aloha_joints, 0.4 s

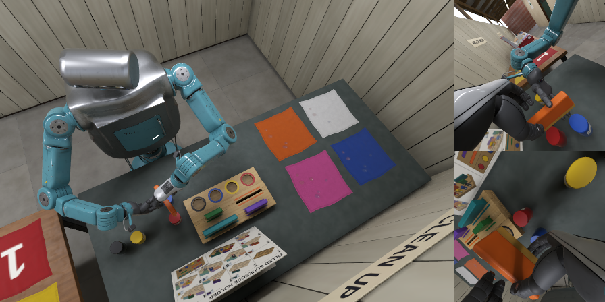R joints 44 36 -39 107 93 -78 128, 426 -40 970, -17 99 -3, 1 -3 -100, 68, tips 15 5 125, 21 88 125, 4 88 125. L joints 68 15 -45 102 72 -88 -11, 460 -18 1037, 2 -6 -100, -17 98 -7, 43, tips 15 -18 124, 21 -76 126, 4 -76 126. Torso joints 294. Base. Camera 761 25 2016, -34 24 -91, 48 88 6
[1.194, 0.260, -0.790, 1.780, 1.253, -1.527, -0.196, 0.45, 0.015, -0.018, 0.124, 0.021, -0.076, 0.126, 0.004, -0.076, 0.126, 0.767, 0.628, -0.680, 1.873, 1.619, -1.363, 2.241, 0.71, 0.015, 0.005, 0.125, 0.021, 0.088, 0.125, 0.004, 0.088, 0.125, 0.294, 0.000, 0.000, 0.000]

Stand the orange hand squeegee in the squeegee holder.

[1.134, 0.265, -0.819, 1.782, 1.208, -1.473, -0.226, 0.45, 0.016, -0.018, 0.124, 0.021, -0.076, 0.126, 0.004, -0.076, 0.126, 0.766, 0.628, -0.679, 1.874, 1.619, -1.362, 2.240, 0.55, 0.017, 0.036, 0.121, 0.021, 0.068, 0.124, 0.004, 0.077, 0.124, 0.294, 0.000, 0.000, 0.000]
